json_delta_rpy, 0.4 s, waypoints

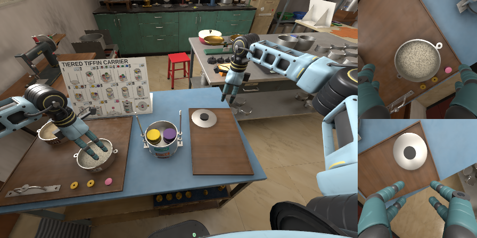R 563 -373 175, 0 0 -100, 79 -62 0, 49, tips 19 -32 131, 19 33 131, -19 32 131, -19 -32 131. L 492 245 123, 0 0 -100, -74 -67 0, 112, tips 19 82 121, 19 -84 120, -19 -84 120, -19 84 120. Base. Head -15 48. Camera 130 -21 581, 64 -17 -75, -26 -97 0

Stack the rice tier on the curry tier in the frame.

{"right": {"position": {"x": 0.1, "y": 0.4, "z": 0.0}, "index": {"index_x": 0.0, "index_y": -0.7, "index_z": -0.6}, "middle": {"middle_x": 0.0, "middle_y": -0.3, "middle_z": -0.1}, "ring": {"ring_x": 0.0, "ring_y": -0.1, "ring_z": -0.1}}, "left": {"position": {"x": -1.4, "y": 0.9, "z": -59.5}, "thumb": {"thumb_x": 0.0, "thumb_y": 2.0, "thumb_z": -1.5}, "index": {"index_x": 0.0, "index_y": -0.6, "index_z": -0.4}, "middle": {"middle_x": 0.0, "middle_y": -0.5, "middle_z": -0.4}, "ring": {"ring_x": 0.0, "ring_y": 0.5, "ring_z": -0.4}}, "base": {"forward": 0.0, "left": -0.1, "turn_left": 0.0}}
